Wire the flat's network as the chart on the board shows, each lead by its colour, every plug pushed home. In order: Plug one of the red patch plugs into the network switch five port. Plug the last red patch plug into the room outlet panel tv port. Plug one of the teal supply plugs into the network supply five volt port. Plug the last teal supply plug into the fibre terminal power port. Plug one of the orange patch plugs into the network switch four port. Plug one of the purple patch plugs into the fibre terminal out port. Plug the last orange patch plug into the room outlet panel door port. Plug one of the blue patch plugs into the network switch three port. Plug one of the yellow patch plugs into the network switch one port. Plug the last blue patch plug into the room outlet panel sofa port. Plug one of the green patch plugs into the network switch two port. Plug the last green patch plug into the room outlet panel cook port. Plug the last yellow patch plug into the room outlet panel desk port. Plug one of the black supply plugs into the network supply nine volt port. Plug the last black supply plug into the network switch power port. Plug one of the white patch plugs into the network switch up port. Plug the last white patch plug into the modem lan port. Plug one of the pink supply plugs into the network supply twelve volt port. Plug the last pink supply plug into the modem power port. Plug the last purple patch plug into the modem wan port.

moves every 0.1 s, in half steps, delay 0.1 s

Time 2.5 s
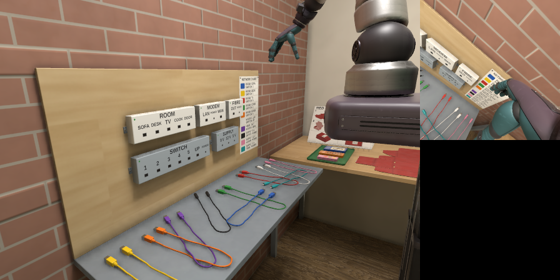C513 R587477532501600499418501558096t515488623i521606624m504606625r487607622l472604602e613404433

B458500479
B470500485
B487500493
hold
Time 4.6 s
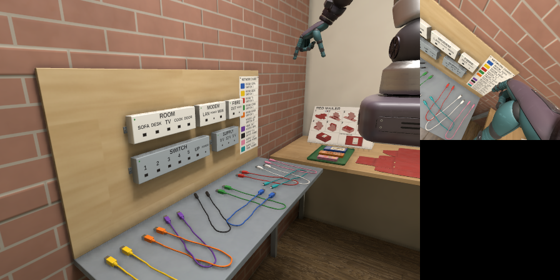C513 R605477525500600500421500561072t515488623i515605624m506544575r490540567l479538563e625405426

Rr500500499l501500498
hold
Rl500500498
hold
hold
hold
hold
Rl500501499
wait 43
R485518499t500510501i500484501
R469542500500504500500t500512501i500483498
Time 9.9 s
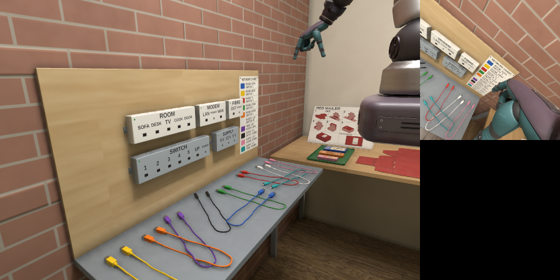C513 R605477525500600500421500561067t515490624i515600625m506544575r490540566l479539559e625405426

R447572503500510500500t500513501i500486495
R431592504500516500500t500510496i501487483
R420606505499526502500t500511490i501489486
R415614505501534503500t500512483i501490490
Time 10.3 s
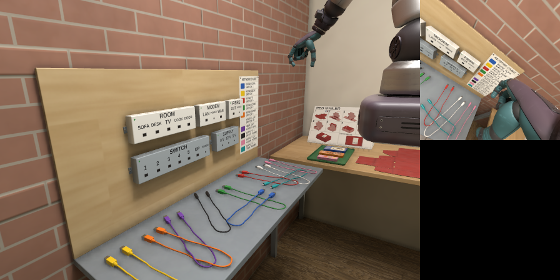C513 R596490527500600499426500567038t515508620i516578610m506544575r490540566l479539559e623406429

R412618506500540504500t501510486i501490498
R412620506501544507500t501511492i501495500
R412620506499544511500t501510497i501495500
R413620504500546513500t500505499
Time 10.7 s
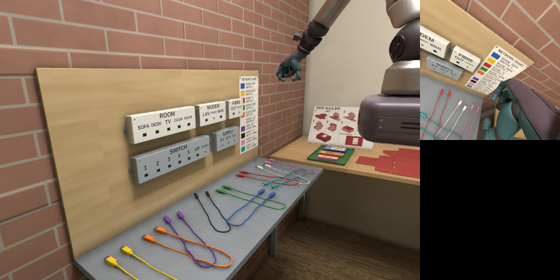C513 R582509528496600499442499582020t517522607i517570608m506544575r490540566l479539559e617409436

R413620504499546515500t500501500i500497500
R413618504499548515500t501500500
R415618505500548518500t501503500
R417616506499548520500t500502499i500498499
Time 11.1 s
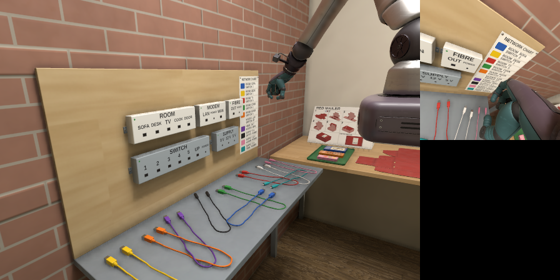C513 R568527530488599500465496593016t517524606i517567608m506544575r490540566l479539559e609416446

R420616505500546522500t500507498i501492497m500500497r500500498l500500498
R422614504500546522500t500502500i501498499m500500499r500501500l501500500
R425610503499546524500t500500501i499503501m500500501r500500501l500500501
R427608504500546527500r500500501
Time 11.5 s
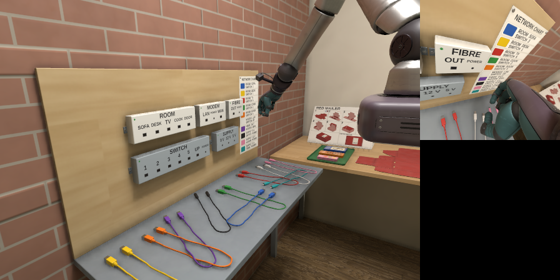C513 R555545531476597504490493599011t517528606i518564607m506543574r490540566l479539559e604428458

R430608501500544527500i499503501m500500501
R439608501501544530500e497620574
R456612499501542530500e506628570
R474616498503542530500e516634563
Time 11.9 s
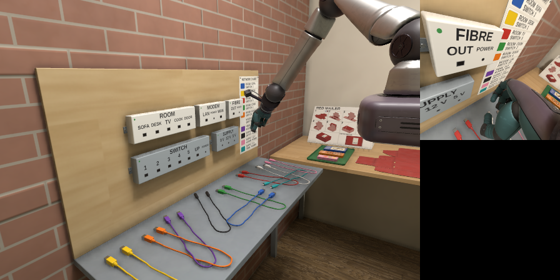C513 R544562532464593511514494599014t517527607i517567608m506544575r490540566l478539560e603445469

R490618497503542530500e517638555
R498618495502540532500e520638545
R501618494501536530500e514640536
R503618495503532526500e510636525
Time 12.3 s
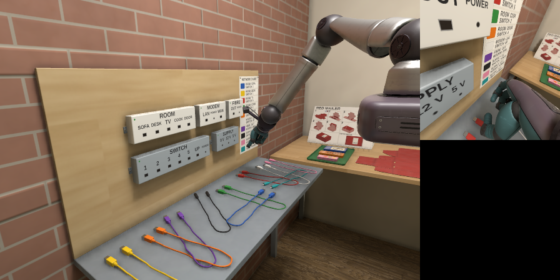C513 R542578532454587519533497594014t517527607i517567608m506544575r490540566l478539560e605461475

R503610495502524519500e499622515
R503600495503516513500e497606510
R502582496
R502566496
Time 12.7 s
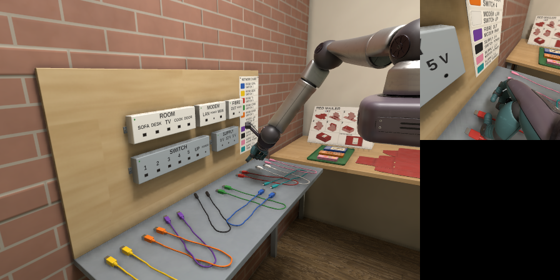C513 R542597532448581527546500589014t517527607i517567608m506544575r490540566l478539560e606484479

R501542498
hold
R501506498
hold
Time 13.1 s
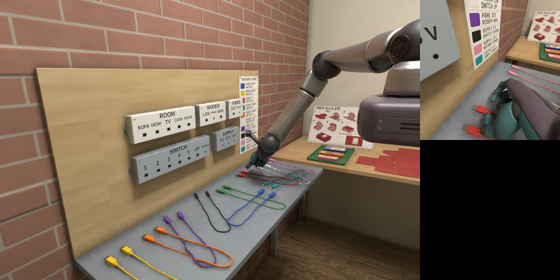C513 R542602532448581527546500589014t517527607i517567608m506544575r490540566l478539560e605489479

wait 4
R502496496
hold
hold
hold
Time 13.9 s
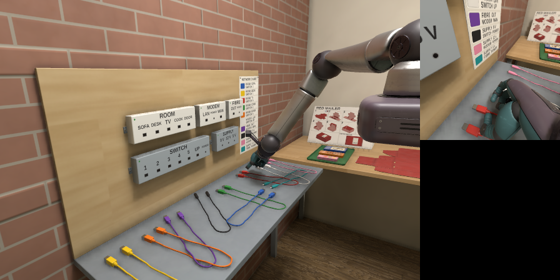C513 R542602532448581527546500589014t517527607i517567608m506544575r490540566l478539560e605489479

R493514510499500502500
R485528522
R480544528
R480548528
R486546520
